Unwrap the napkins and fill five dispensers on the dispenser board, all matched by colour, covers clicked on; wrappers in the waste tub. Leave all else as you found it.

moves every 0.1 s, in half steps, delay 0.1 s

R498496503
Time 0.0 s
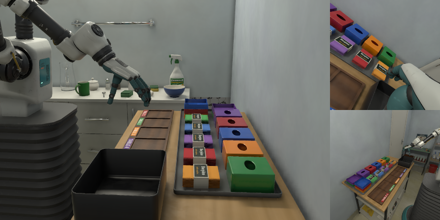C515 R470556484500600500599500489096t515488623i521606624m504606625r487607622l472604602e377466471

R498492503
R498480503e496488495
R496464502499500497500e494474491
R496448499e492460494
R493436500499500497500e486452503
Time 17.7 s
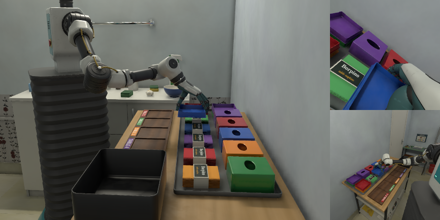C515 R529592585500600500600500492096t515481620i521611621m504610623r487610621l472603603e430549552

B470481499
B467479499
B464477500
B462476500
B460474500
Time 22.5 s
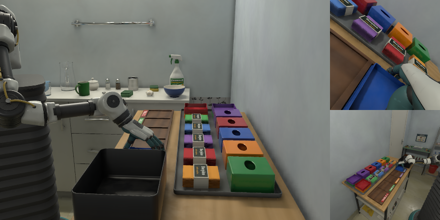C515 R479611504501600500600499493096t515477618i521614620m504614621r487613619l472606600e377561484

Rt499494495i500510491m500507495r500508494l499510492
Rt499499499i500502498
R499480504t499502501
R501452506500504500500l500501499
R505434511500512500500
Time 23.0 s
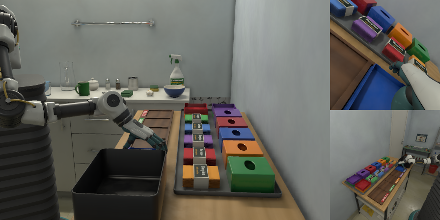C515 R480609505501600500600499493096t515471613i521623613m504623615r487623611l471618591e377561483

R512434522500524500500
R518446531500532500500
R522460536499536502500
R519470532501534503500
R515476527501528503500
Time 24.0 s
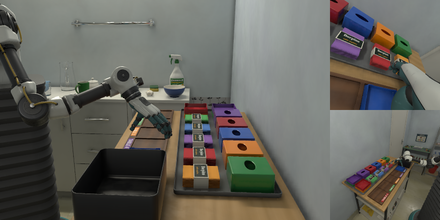C515 R486594513499600500591501458096t515471613i521622614m504623615r487623611l471619590e388567502

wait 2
B503501502
B509504506
B516508510
B524511514
B530514518
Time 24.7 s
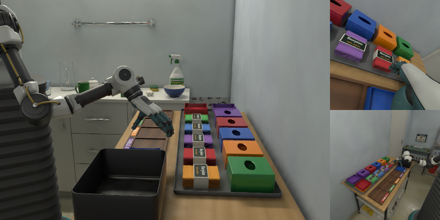C515 R488594518500600500592500460096t515471613i521622614m504623615r487623611l471619590e392568506

B536517522
B540520525
B545522528
B548524530
B551525532
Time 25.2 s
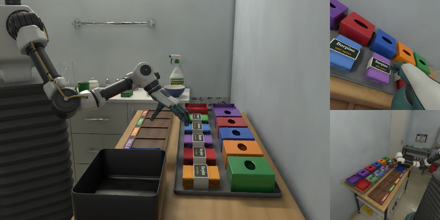C515 R505594548500600500595500467096t515471613i521622614m504623615r487623611l471619590e410568527

B551525532
B552526533
B552526532
B551525531
B549523530
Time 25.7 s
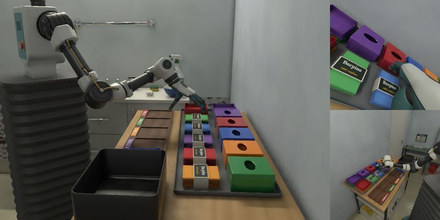C515 R525594592499600500598501479096t515471613i521622614m504623615r487623611l471619590e433568560

B544522528
B541520526
B536517522
B531514519
B524512515
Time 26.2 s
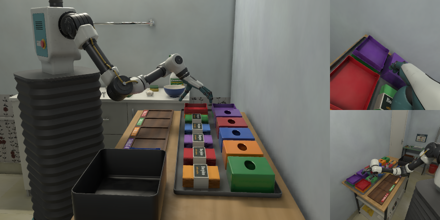C515 R538594631499600499599500488096t515471613i521622614m504623615r487623611l471619590e449567590

B517509511
B510505507
hold
hold
hold
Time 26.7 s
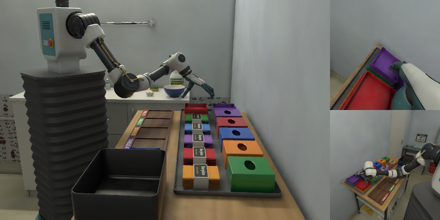C515 R542594645499600499600500492096t515471613i521622614m504623615r487623611l471619590e454567600

hold
hold
hold
hold
hold
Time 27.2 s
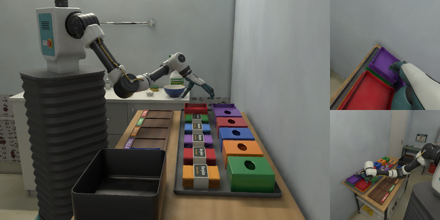C515 R542594645500600500600500492096t515471613i521622614m504623615r487623611l471619590e454567601

hold
R492514504
R487532508
R487542508500498500500
R492538504501498498500
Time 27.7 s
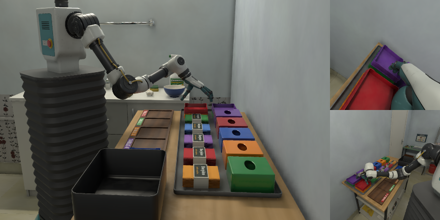C515 R540598646499600500600501492096t515471613i521622614m504623615r487623611l471619590e452569602

R496534502
R497530501
R497516501
R497504501
hold
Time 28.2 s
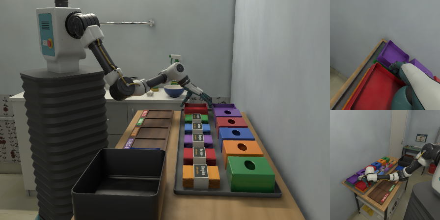C515 R540606646500600500600500493096t515471613i521622614m504623615r487623611l471619590e449571603

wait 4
R497496501
hold
hold
hold
Rt500507504i500488508m500488508r500488508l501489510
Rt500512507
Ri500487508m500488507r500487508l500489509
Ri500494503m500489504r500489504l500492506
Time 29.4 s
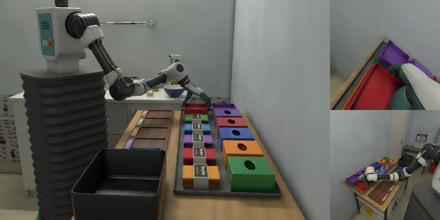C515 R540606646500600500600500493096t515479618i521613620m504612622r487613618l472609599e449571603

Rt500499500i500498500m500501499r500498501l500497502
Rt499501500i500496501m500502499
Rt499508502i500495501m500501499
Ri500495502m500498500
R497482501t500512504i500490505m500493503r500499500l500497502
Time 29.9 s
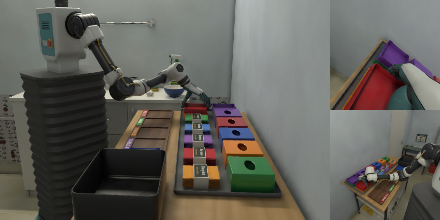C515 R540606646500600500600500493096t515480619i521611621m504611622r487610620l472605602e449571603

R496454502t499509503i500489505r500498501
R480436501i500487505
R448438502
R418460500i499489504r500497501
R399478500
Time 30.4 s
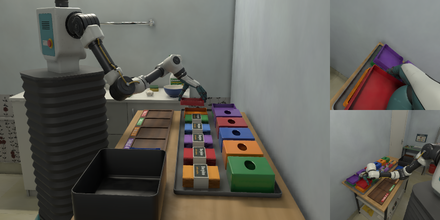C515 R533595646500600500600500493096t515481619i522611622m504609624r487610620l472602604e449570599

R391492501499502502500
R390498503
R390500503
R391498501
R400498503
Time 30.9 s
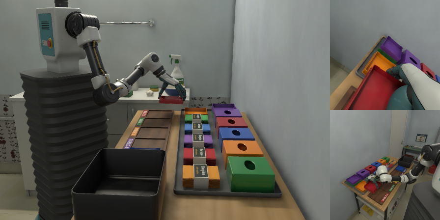C515 R506594646500600500600500492096t516481619i521611622m504609624r487610620l472602604e431577596

R420498501
R447498503
R477498502
Rt497509502m501496500r501497501
hold
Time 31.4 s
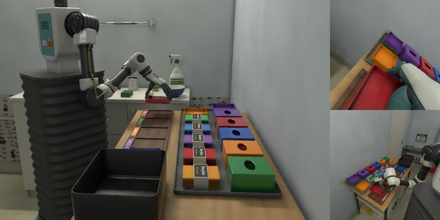C515 R491594646500600500600500492096t516481619i521611622m504609624r487610620l472602604e412582602

hold
R498498503500502500500
R498502503502502501500
R499528502508500498500
R500554500516500494500
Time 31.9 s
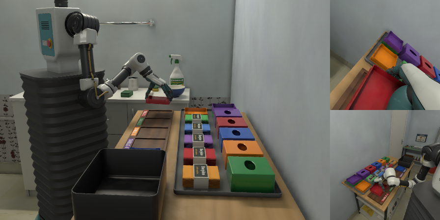C515 R491594647500600501600501491096t515481619i521611622m504609624r488610620l472602604e412582602

R499566497516502494500
R499556497513502494500
R499534502
R498512503503500499500
Rt499509502r500497501
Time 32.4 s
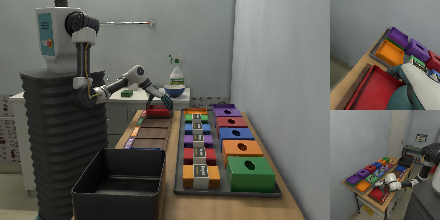C515 R492608646504599511599497490096t515481619i521611622m504609624r488610620l472602604e406579592

R501496503
hold
hold
R501498503
R502498504
hold
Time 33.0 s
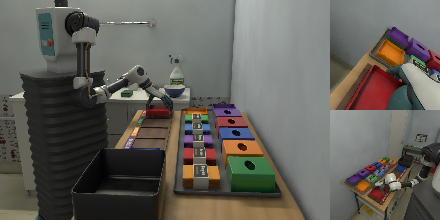C515 R492608646503599511599498490096t515481619i521611622m504609624r488610620l472602604e406579592

hold
hold
R497500501499498497500
R498504499499498494500
R498510499
R499512502
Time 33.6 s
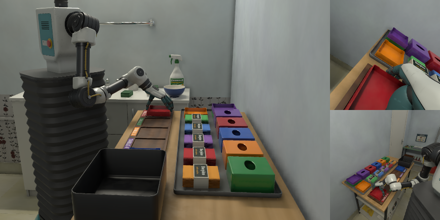C515 R492609646505599511599496491096t515481619i521611622m504609624r488610620l472602604e405579592

R499508502
R499504502
hold
Rt500509502i498490503m501495501
hold
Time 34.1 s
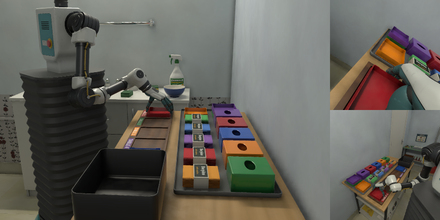C515 R492611646506599511599495491096t515481619i521611622m504609624r488610620l472602604e404579592

hold
Rt497505501i499495502m500498500r500499500
Rt499500500i501500500m500501500r500501500
Rt499498499i500503499m500503499r500503499l500502499
Rt501496498i500506497m500504497r500504497l500503498
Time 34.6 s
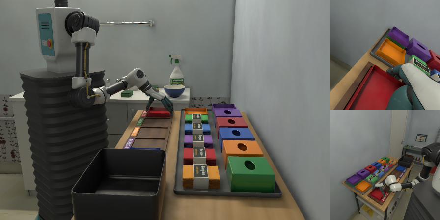C515 R492611646506599511599495491096t515479618i521612622m504610624r487610620l472602604e404579592

Rt503492495i500516489m500511492r500512491l500513491
Rt500490493i500513490m500511492r500510492
Rt498496496i500506494r500508494l500510492
Rt498500499l500505496
Rl499504496
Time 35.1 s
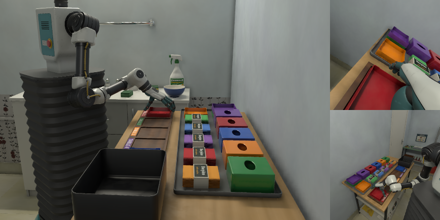C515 R492611646506599511599495491096t515470612i521623613m504622615r487622611l472613596e404579592

Ri500499500l499504496
R499482502l499504496
R499452502
R509426504
R527416503
